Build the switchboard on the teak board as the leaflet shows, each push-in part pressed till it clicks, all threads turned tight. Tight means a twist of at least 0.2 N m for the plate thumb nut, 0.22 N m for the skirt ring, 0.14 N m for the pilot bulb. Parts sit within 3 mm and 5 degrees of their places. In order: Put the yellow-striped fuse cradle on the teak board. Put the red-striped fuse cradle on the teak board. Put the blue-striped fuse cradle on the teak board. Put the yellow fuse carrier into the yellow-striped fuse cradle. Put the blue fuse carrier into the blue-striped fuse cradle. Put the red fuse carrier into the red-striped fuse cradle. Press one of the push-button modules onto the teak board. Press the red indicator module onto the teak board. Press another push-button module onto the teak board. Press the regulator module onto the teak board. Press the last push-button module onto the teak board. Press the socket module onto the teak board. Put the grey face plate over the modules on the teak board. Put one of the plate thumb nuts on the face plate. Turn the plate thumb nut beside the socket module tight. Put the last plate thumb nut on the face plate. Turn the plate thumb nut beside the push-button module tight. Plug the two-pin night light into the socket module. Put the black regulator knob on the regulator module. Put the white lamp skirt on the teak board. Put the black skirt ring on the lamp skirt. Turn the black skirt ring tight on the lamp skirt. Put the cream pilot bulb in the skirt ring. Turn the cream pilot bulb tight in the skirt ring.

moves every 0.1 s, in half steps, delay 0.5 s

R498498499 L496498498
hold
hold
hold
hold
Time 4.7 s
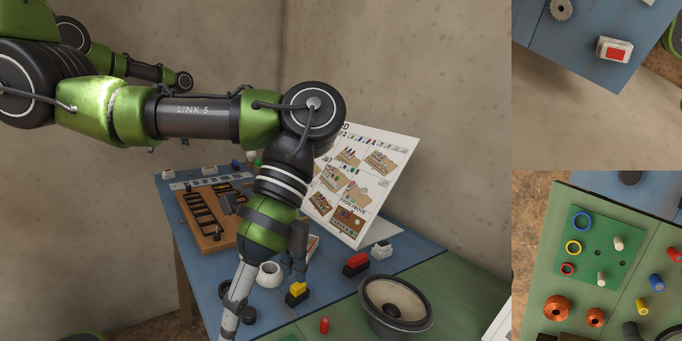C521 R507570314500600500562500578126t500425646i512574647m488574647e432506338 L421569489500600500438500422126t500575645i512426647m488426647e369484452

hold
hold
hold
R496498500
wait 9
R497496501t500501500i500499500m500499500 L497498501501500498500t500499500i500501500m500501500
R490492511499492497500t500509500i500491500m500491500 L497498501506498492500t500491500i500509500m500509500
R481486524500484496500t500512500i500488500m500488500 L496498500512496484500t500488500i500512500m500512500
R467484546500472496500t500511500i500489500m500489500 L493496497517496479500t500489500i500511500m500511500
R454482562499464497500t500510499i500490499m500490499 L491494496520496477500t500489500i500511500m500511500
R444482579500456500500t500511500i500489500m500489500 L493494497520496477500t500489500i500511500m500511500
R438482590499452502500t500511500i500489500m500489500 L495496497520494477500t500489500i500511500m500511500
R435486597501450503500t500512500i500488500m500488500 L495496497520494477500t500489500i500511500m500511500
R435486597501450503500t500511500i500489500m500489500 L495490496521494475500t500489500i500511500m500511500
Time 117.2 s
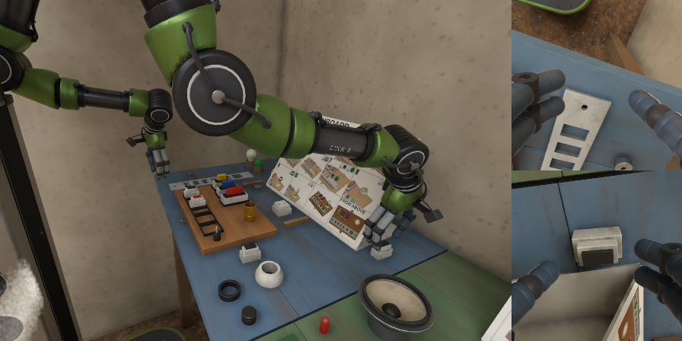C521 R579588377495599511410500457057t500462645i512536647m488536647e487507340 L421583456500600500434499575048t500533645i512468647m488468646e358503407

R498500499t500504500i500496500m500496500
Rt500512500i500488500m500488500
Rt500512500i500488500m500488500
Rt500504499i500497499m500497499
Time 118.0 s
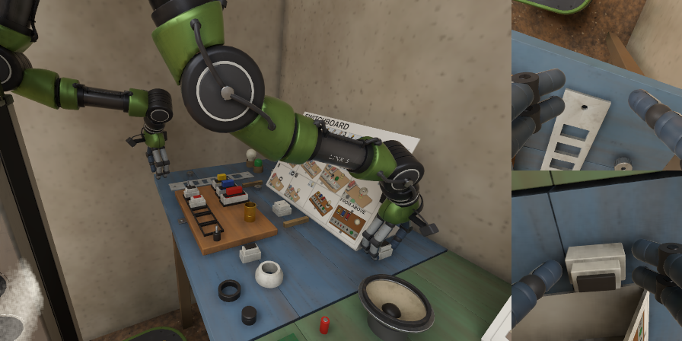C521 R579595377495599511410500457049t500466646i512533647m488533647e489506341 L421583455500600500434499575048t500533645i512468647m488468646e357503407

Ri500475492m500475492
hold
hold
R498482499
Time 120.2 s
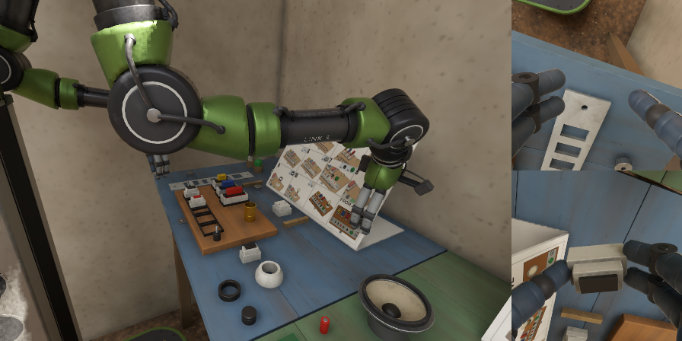C521 R560572370490599507441500419038t500473644i512528646m488528646e471512334 L421582455500600500434499575048t500533645i512468647m488468646e358503407

R387500563499418502500
R388500566499418502500
R387500567499418502500
R389500568499418502500
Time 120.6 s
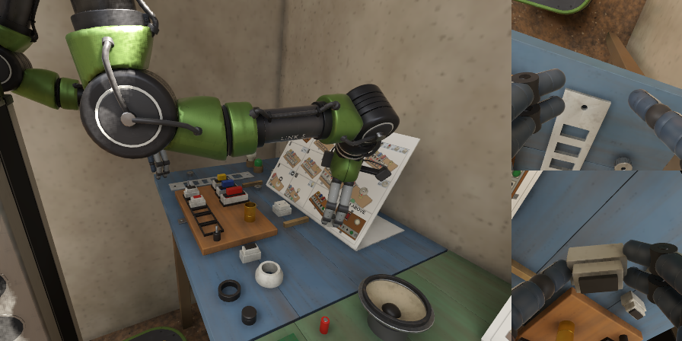C521 R543571376488599501482499402038t500473644i512528646m488528646e463513334 L421583456500600500434499575048t500533645i512468647m488468646e358503407

R386500569501418503500
R386500569501418503500
R386500569501418503500
R387500567499418502500
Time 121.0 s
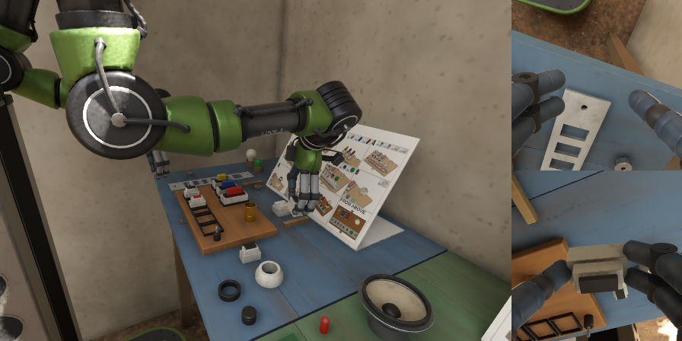C521 R525571386489599495528498404038t500473644i512528646m488528646e459513333 L421583456500600500434499575048t500533645i512468647m488468646e358503407

R387500567500418500500
R386500569503420499500
R384500570505422498500
R379504570509422495500
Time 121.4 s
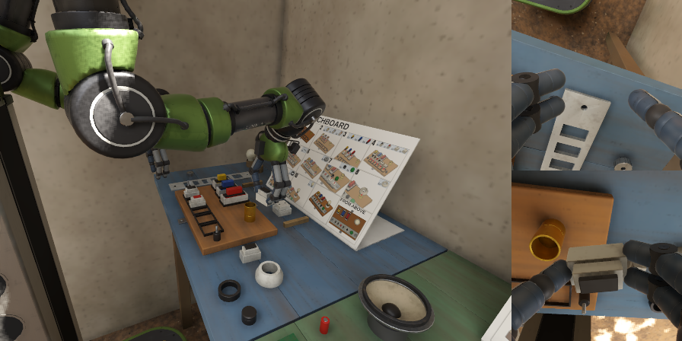C521 R507571397492599490567498426038t500473644i512528646m488528646e457513334 L421583456500600500434499575048t500533645i512468647m488468646e358503407

R378506572512422495500
R379518570512422495500
R384532568509422495500
R403552557499430497500
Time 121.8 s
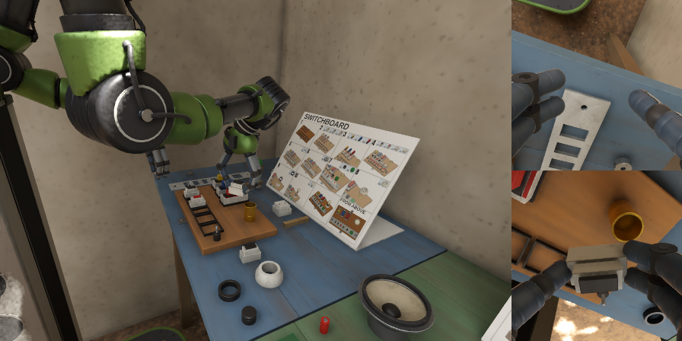C521 R490571408498599488593497463038t500473644i512528646m488528646e458513337 L421583456500600500434499575048t500533645i512468647m488468646e358503407

R427566545491440500500
R456566527486458502500
R478556514487474505500
R491536505
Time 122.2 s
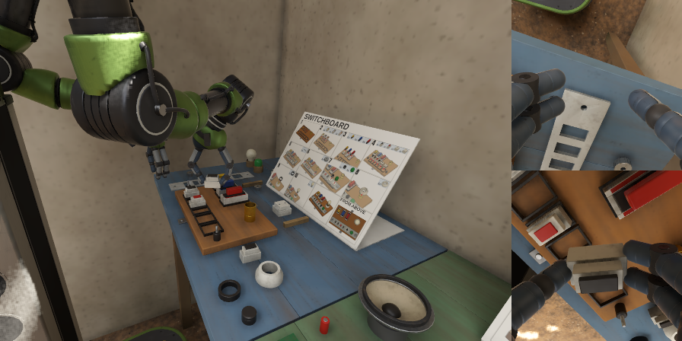C521 R471572419505600494600495506038t500473644i512528646m488528646e458513342 L421583456500600500434499575048t500533645i512468647m488468646e358503407

R498518499
hold
R499500497500500500500
hold
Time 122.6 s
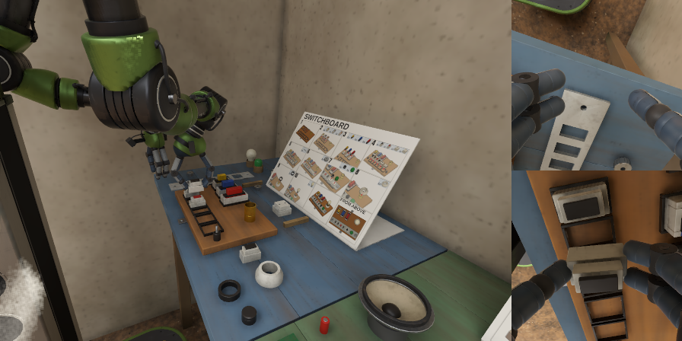C521 R458581428509599493591495540038t500473644i512528646m488528646e457510354 L421583456500600500434499575048t500533645i512468647m488468646e358503407

hold
R501500498
R502500496502500501500
R502502496
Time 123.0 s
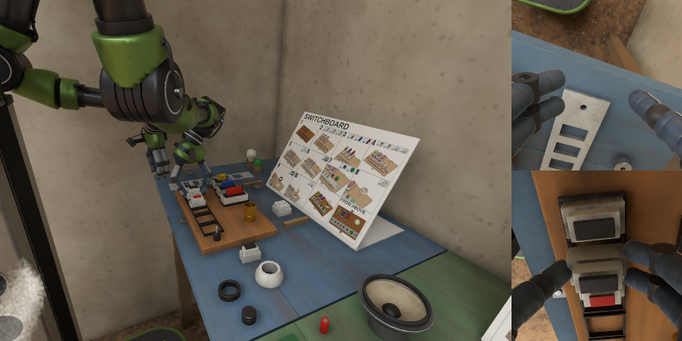C521 R457586428507599490589498545038t500473644i512528646m488528646e458509359 L421583456500600500434499575048t500533645i512468647m488468646e358503407

R502506496
R501510498
R501512498
R501514498
R499514497t500527490
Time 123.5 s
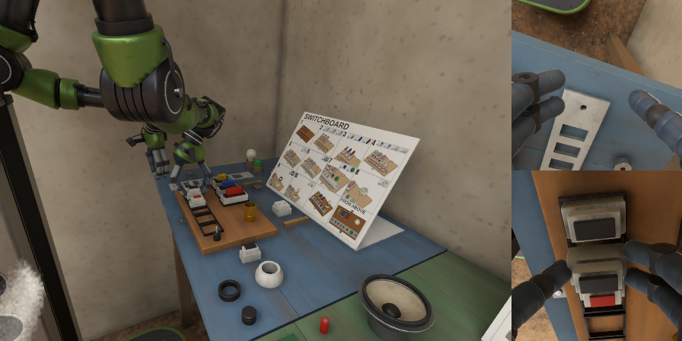C521 R457586428507599490589498545038t500473644i512528646m488528646e458509359 L421583456500600500434500575048t500533645i512468647m488468646e358503407

R499514497
R499516497
R499520497
R500522496
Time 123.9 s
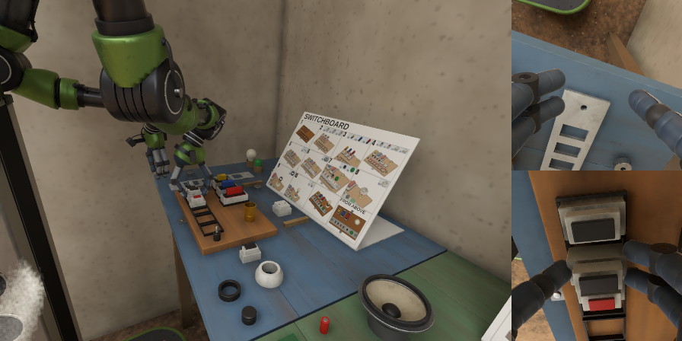C521 R457588428507599490589498545038t500473644i512528646m488528646e458509359 L421583456500600500434499575048t500533645i512468647m488468646e358503407

R500522496
hold
Rt500529489i500476493m500477493
hold
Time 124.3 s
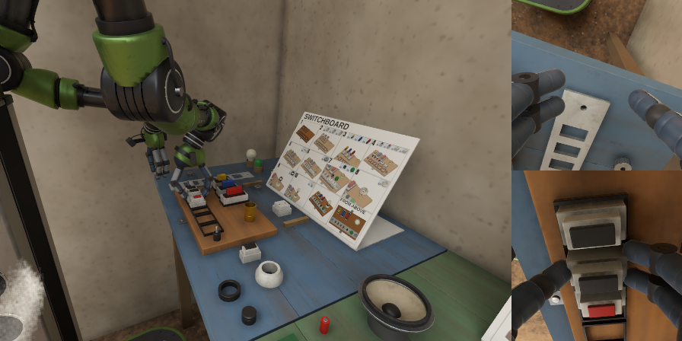C521 R457589428507599490589498545038t500473644i512528646m488528646e458509360 L421583456500600500434499575048t500533645i512468647m488468646e358503407

hold
R500508496
R500502496t500522492i500482495m500482495
R500500496t500508498i500494499m500494499
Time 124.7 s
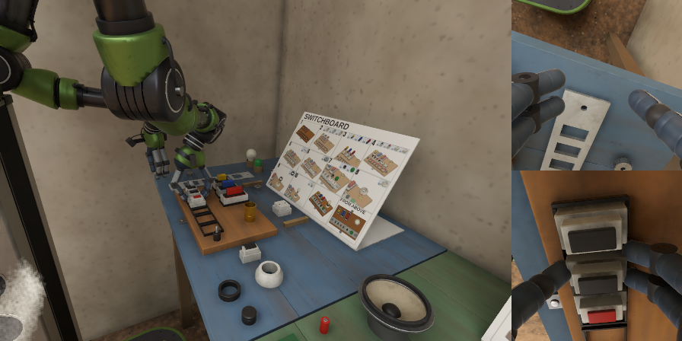C521 R457590428507599491589498545037t500473644i512527646m488527646e458509360 L421583455500600500434499575048t500533645i512468647m488468646e358503407

Rt500499500i500501500m500501500
Rt500498500i500502500m500502500
Rt500497500i500503500m500503500
Rt500496500i500504500m500504500
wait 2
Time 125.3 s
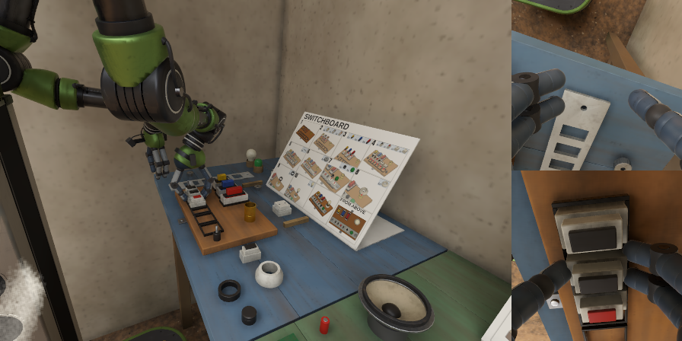C521 R457590428507599491589498545038t500473644i512528646m488528646e458509360 L421583456500600500434500575048t500533645i512468647m488468646e358503407

R498498499t500498501m500502500
R498486499t500498501i500501500
R498470499t500498501
R499456497505502498500
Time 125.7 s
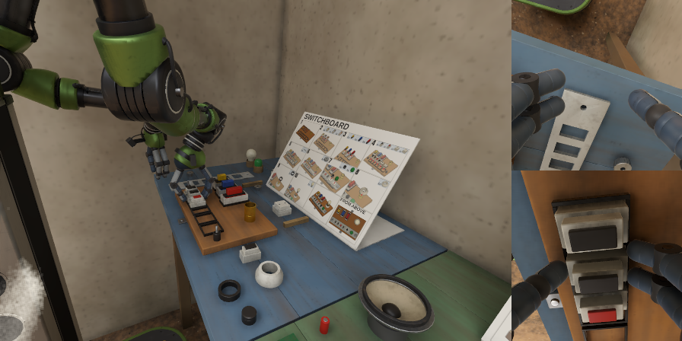C521 R457590428507599490589498545045t500469644i512531646m488531646e458509360 L421583456500600500434500575048t500533645i512468647m488468646e358503407

R503450495510502498500t500497500i500503500m500503500 L501498498500498500500
R513442486525498494500 L511490501500488500500
R528436478537492492500t500498500 L522480504501474498500
R546440465547476485500 L539478512502456496500
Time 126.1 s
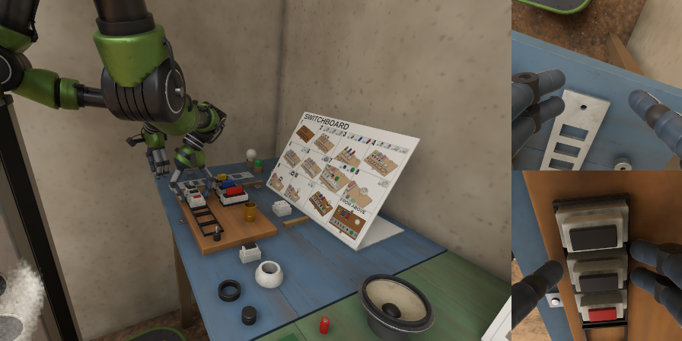C521 R457589428507599490589498545051t500466645i512533646m488534646e458509360 L421583456500600500434500575048t500533645i512468647m488468646e358503407

R559450457550460480500 L552480516503440495500
R567464453545444471500 L563486522505432485500
R567474453539436466500 L569490523509430473500
R566482456529430463500 L568492524512430461500
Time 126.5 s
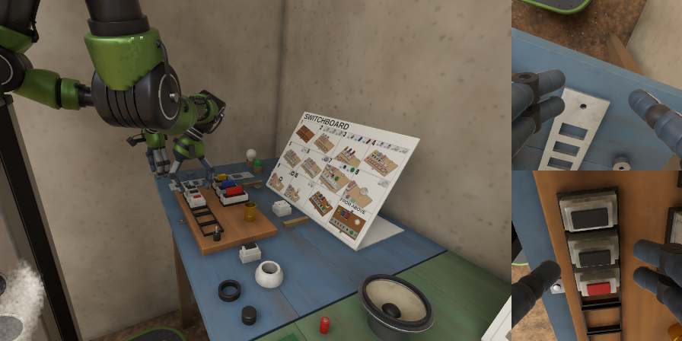C521 R458581428509600498589493545056t500463645i512536646m488536646e457510354 L421582456500600500431500573048t500533645i512468647m488468646e358503407

R562488459518428462500 L566494523510430456500
R561492461510426461500 L562496523508430455500
R559494462502426459500 L561498521505428458500
R560494464494424462500 L559500520500426460500
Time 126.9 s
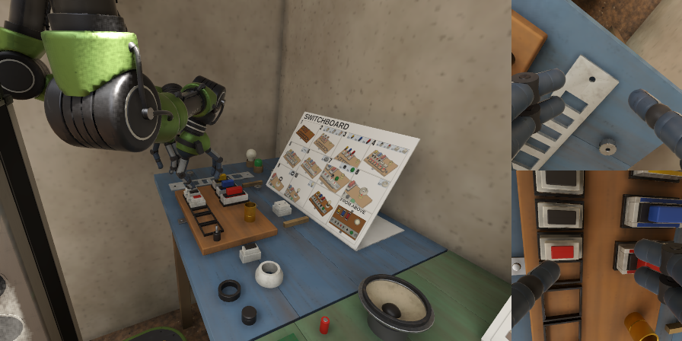C521 R468573422516595527576470558057t500463645i512536646m488536646e455513335 L430579459505600503412503548048t500533645i512468647m488468646e366507410

R560496464484424463500 L557502519496424462500
R563496466473426469500 L555502520492422467500
R563498466465428472500 L555502520487420472500
R568498466457432479500 L555500520482420478500
